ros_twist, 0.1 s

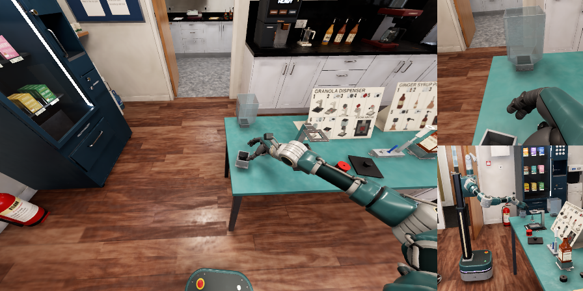R 605 -113 118, 11 64 -76, 99 -17 1, 84, tips 15 -2 125, 24 96 125, 6 96 125, -10 40 66, -21 39 60. Base. Camera 133 1 643, 69 5 -72, 7 -100 0

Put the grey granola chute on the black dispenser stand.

twist: {linear: {x: 0.004, y: 0.019, z: -0.032}, angular: {x: 0.00, y: 0.00, z: 0.00}}
gripper: {position: 0.084}
thumb: {thumb_x: 0.000, thumb_y: 0.000, thumb_z: 0.000}
index: {index_x: 0.000, index_y: 0.000, index_z: 0.000}
middle: {middle_x: 0.000, middle_y: 0.000, middle_z: 0.000}
ring: {ring_x: 0.000, ring_y: 0.000, ring_z: 0.000}
little: {little_x: 0.000, little_y: 0.000, little_z: 0.000}
cmd_vel: {linear: {x: 0.000, y: 0.000}, angular: {z: 0.00}}
